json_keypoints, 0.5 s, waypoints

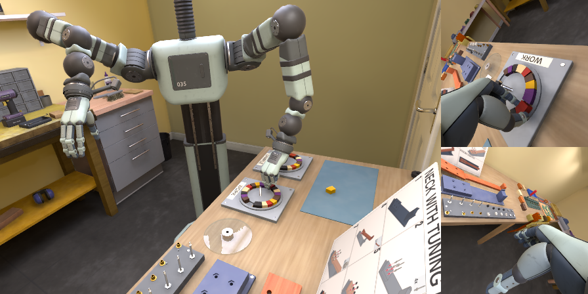R 518 -233 272, 0 0 -100, 100 0 0, 81, tips 13 -10 103, 18 89 104, 3 90 105, -11 90 102. L 401 242 27, -9 7 -99, -67 73 11, 7, tips 14 -26 104, 13 -51 106, 6 -38 53, -9 -36 47. Base. Camera 1124 117 526, -90 -3 -43, 1 100 -9
{"right": {"points": [517.5, -232.5, 392.5, 467.6, -232.5, 272.3, 568.2, -232.7, 272.6], "thumb": [12.5, -10.3, 103.3], "index": [17.7, 89.0, 104.3], "middle": [3.3, 89.6, 105.3], "ring": [-10.5, 89.9, 102.2]}, "left": {"points": [411.2, 234.2, 146.4, 391.8, 251.9, 28.6, 409.6, 232.5, 25.7], "thumb": [13.6, -25.5, 104.3], "index": [12.9, -51.3, 105.6], "middle": [5.6, -37.9, 53.1], "ring": [-8.5, -35.7, 46.5]}, "base": [0.0, 0.0, 0.000]}

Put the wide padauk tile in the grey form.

{"right": {"points": [518.2, -232.8, 391.9, 468.2, -233.0, 271.8, 568.8, -233.1, 272.0]}, "left": {"points": [405.0, 241.2, 142.7, 396.7, 248.3, 22.8, 410.1, 233.4, 22.6], "thumb": [14.7, -38.7, 100.2], "index": [15.1, -38.4, 101.3], "middle": [5.6, -37.9, 53.0], "ring": [-8.5, -35.8, 46.5]}}
